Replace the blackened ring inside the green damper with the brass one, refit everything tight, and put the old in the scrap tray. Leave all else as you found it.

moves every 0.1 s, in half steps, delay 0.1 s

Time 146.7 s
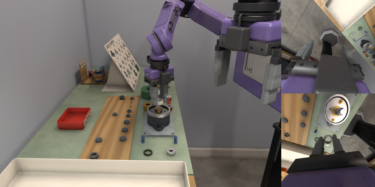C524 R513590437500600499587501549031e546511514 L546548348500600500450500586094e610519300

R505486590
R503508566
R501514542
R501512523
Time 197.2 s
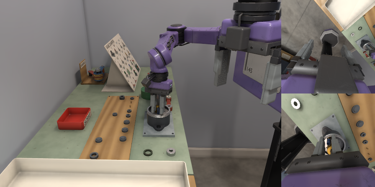C524 R513609444498600495409500541024e540548526 L546548348500600499450500586094e610519300

R500388506513502495500e495434485
R499366524506508497500e512430508
R497366550501516499525e529436536
R495400589500528500500e548454565
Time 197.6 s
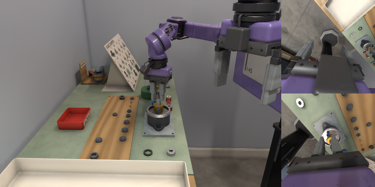C524 R513594445500600500410500543024e540540524 L546548347500600500450500586094e610519300

R493448623500538500500e565486589
R491512646500544500500
R489564655501548499500
R491602654501548499500
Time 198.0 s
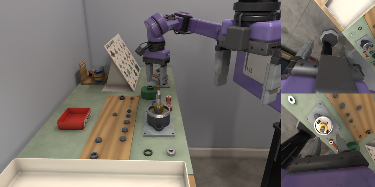C524 R512586462499600500419500559049e548536535 L546548347500600500450500586094e610519300

R491616652501548499500
R491610657501550499500
R490594664500552500500
R490568673500554500500
